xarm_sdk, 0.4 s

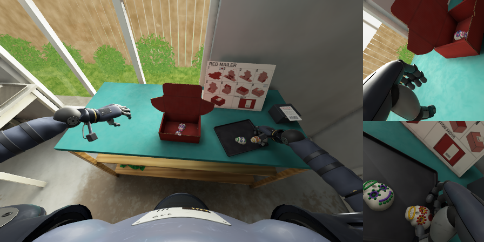R 475 -445 813, 0 1 -100, 100 -3 0, 31, tips 16 15 108, 16 79 108, 6 43 74, -10 40 66, -21 39 59. L 502 298 955, 31 -3 -95, -61 76 -22, 47, tips 15 -16 125, 21 -78 125, 4 -78 126, -13 -78 121, -27 -80 109. Base. Head 0 53. Camera 124 0 1449, 61 0 -80, 0 -100 0
right.set_servo_cartesian([475.3, -444.8, 813.2, -179.8, -0.4, 88.5])
right.set_gripper_position(273)
right.move_thumb(15.7, 15.2, 107.5)
right.move_index(15.8, 78.6, 108.3)
right.move_middle(6.3, 43.5, 74.2)
right.move_ring(-9.9, 40.3, 66.2)
right.move_little(-21.5, 39.0, 59.1)
left.set_servo_cartesian([501.9, 298.4, 955.0, -166.7, 12.5, -138.5])
left.set_gripper_position(415)
left.move_thumb(14.8, -15.7, 124.7)
left.move_index(20.6, -77.7, 125.2)
left.move_middle(4.3, -77.5, 125.6)
left.move_ring(-12.8, -78.0, 121.5)
left.move_little(-27.2, -80.0, 109.2)
base.move(0.0, 0.0, 0.0)
head.move(0.0, 52.8)

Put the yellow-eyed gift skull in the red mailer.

right.set_servo_cartesian([475.0, -444.9, 797.1, -180.0, -0.3, 88.6])
right.set_gripper_position(88)
right.move_thumb(16.8, 21.2, 106.7)
right.move_index(17.0, 71.7, 107.5)
right.move_middle(6.3, 43.5, 74.3)
right.move_ring(-10.0, 40.6, 65.8)
right.move_little(-21.3, 38.8, 58.4)
left.set_servo_cartesian([502.1, 298.2, 954.9, -166.7, 12.5, -138.5])
left.set_gripper_position(417)
left.move_thumb(14.9, -15.5, 124.7)
left.move_index(20.6, -77.8, 125.2)
left.move_middle(4.3, -77.6, 125.5)
left.move_ring(-12.7, -78.2, 121.5)
left.move_little(-27.2, -80.2, 109.1)
